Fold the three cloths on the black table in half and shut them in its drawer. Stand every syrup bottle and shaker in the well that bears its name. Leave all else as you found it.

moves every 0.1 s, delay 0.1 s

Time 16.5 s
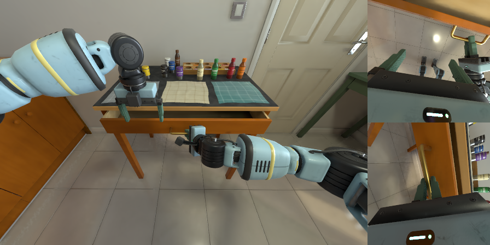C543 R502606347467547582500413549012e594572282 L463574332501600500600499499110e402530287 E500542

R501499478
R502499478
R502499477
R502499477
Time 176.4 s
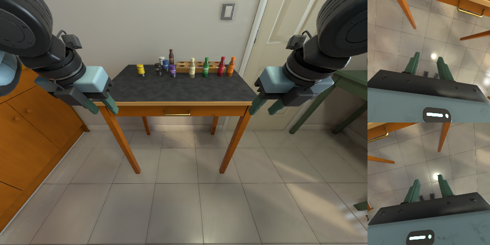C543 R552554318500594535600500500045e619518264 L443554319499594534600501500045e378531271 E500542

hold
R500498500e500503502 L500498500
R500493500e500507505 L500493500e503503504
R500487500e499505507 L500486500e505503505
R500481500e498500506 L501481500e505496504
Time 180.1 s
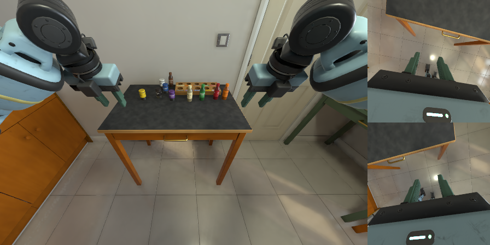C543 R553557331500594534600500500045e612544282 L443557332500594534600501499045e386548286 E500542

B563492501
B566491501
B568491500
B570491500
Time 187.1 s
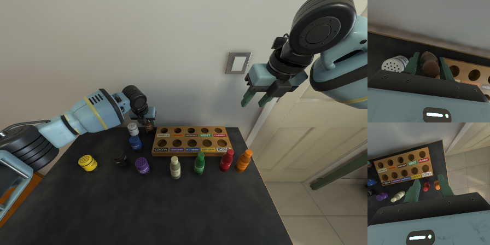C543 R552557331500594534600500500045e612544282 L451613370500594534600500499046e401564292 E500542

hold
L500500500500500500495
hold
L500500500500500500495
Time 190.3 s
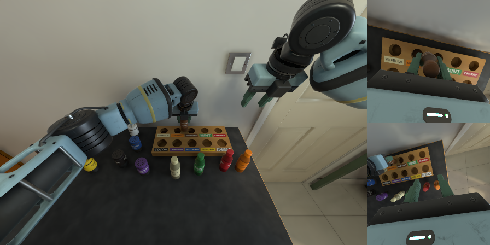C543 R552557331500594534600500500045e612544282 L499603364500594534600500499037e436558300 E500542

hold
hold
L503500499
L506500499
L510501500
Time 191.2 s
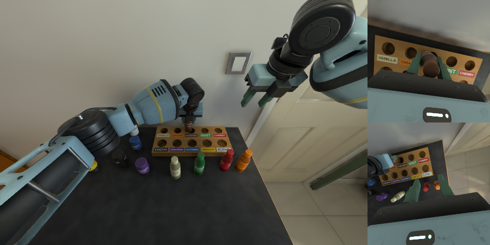C543 R553557331500594534600500500045e612544282 L505604364499594535600501500037e443558300 E500542

L507501500
hold
hold
L500499500
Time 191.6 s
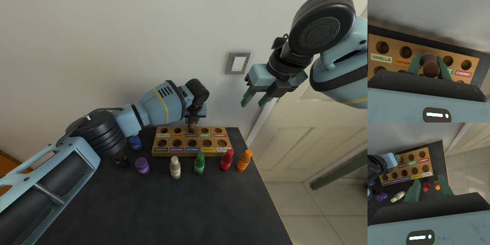C543 R552557331500594534600500500045e612544282 L508605364499594535600501500037e446558299 E500542

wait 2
L500500500499500499500
hold
L500502500
L501503500
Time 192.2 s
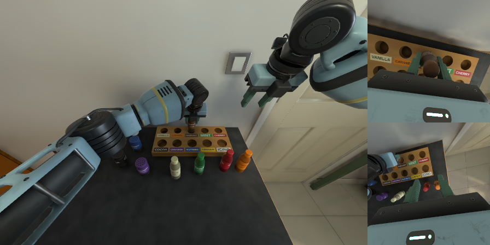C543 R552557331500594534600500500045e612544282 L508605364500594534600500500037e446558299 E500542

L501504500
L500504500
L500504500e498498500
L500504500
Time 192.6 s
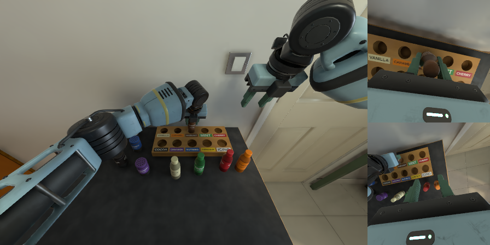C543 R552557331500594534600500500045e612544282 L508607364500594534600500500037e447559299 E500542

L500503500
L500504499
L500504499
L500504500
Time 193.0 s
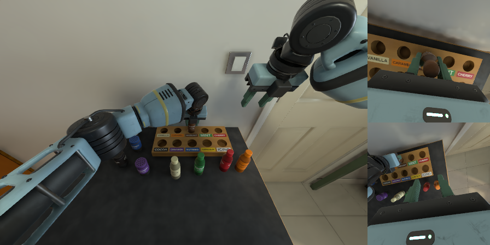C543 R552557331500594534600500500045e612544282 L508609364500594534600500500037e446559299 E500542

L500504500
L500504500
L500504500
L500504500
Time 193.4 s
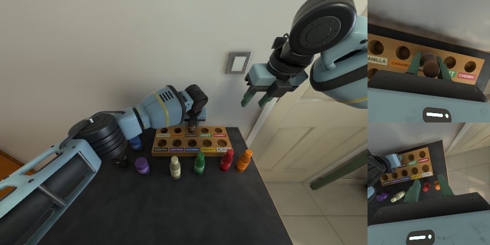C543 R552557331500594534600500500045e612544282 L508610364500594534600500500037e447560299 E500542

L500506500
L500500500
hold
hold
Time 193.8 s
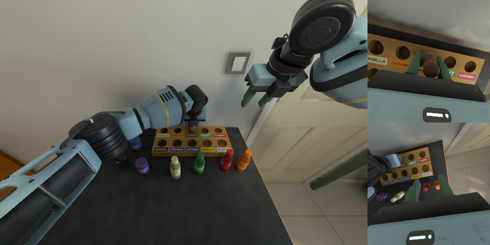C543 R552557331500594534600500500045e612544282 L508610364500594534600500500037e447560299 E500542

hold
hold
hold
L500500500500500500517
hold
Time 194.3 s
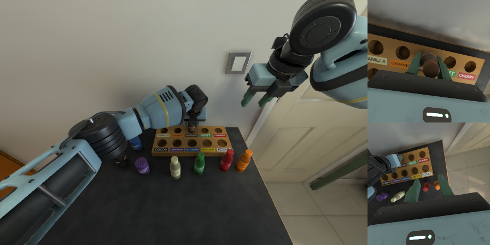C543 R552557331500594534600500500045e612544282 L508610364500594534600500500037e447560299 E500542

hold
hold
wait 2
L500494498
L500487495
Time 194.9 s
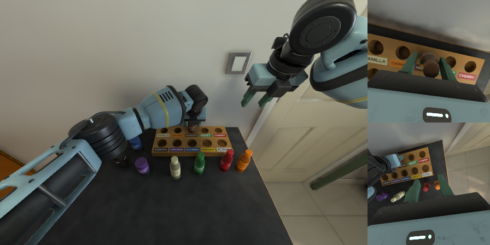C543 R552557331500594534600500500045e612544282 L508610364500594534600500500054e447560299 E500542

L499479491
L499474487
L498474482
L497477477
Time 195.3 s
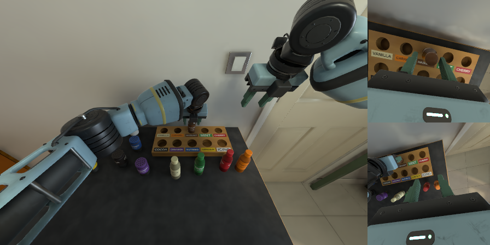C543 R552557331500594534600500500045e612544282 L508602360500594534600500500054e443557300 E500542

L496481474
L496482473500500500503e484491501
L496483472
L494485471
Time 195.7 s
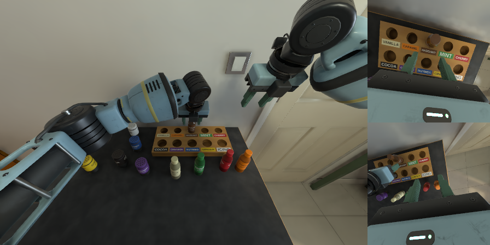C543 R552557331500594534600500500045e612544282 L507593350501594534600500500055e436554301 E500542

L492491470
L490495470
L488498469
L487499469e483500499
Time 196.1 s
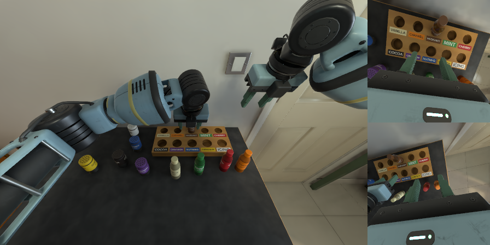C543 R553557331500594534600500500045e612544282 L503589337501594535600500500057e429553301 E500542

L488499469e482490499
L488499469e482486498
L487498469e483483498
L487500469e485486497
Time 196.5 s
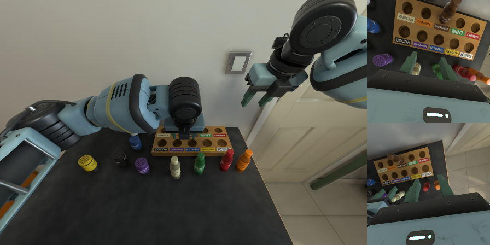C543 R552557331500594534600500500045e612544282 L498588323501594535600500499057e422550300 E500542

L487500469e488493497
L488499471e489490497
L489506474e490489498
L492511479e493494498
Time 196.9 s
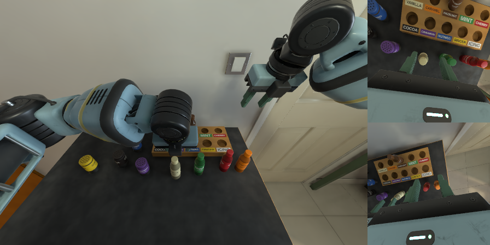C543 R553557331500594534600500500045e612544282 L492588310500594535600500500057e416546299 E500542

L496520487
L498526494
L499525498
L500517499
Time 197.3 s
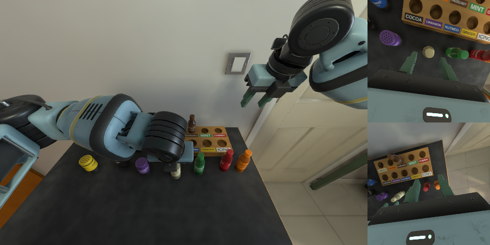C543 R552557331500594534600500500045e612544282 L490596304500594534600500500057e414548298 E500542

L500509499
hold
hold
L501503502
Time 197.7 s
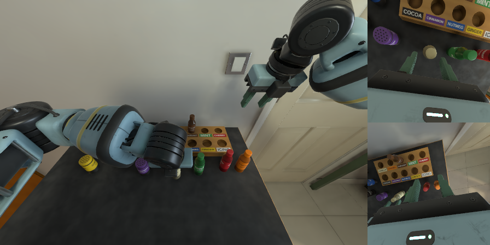C543 R553557331500594534600500500045e612544282 L490601304500594534600500500057e413551298 E500542

L501506503
L500511503
L500514504
L501515505
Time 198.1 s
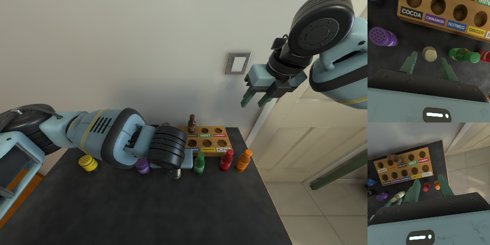C543 R552557331500594534600500500045e612544282 L490604305500594534600500500057e414552298 E500542

L501515506
L501515506
L501515505500501500500
L501511504
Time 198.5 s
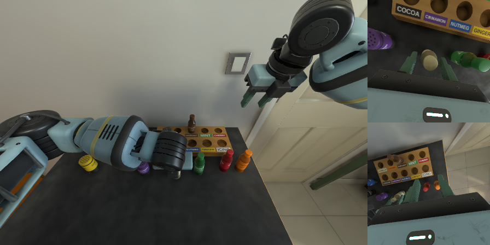C543 R552557331500594534600500500045e612544282 L490611307500594534600500499057e414556298 E500542

L500508502e501501501
L500504501
hold
hold
